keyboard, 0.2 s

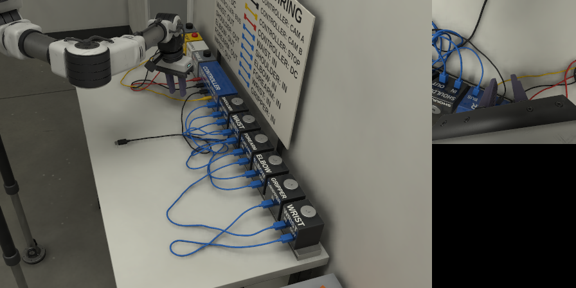R -74 810 1231, 13 99 4, -86 9 50, 30. Base. Camera 1696, 4 64 77, 100 -6 0

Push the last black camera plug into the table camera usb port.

> a16 r1 s18 k2 q16 j2
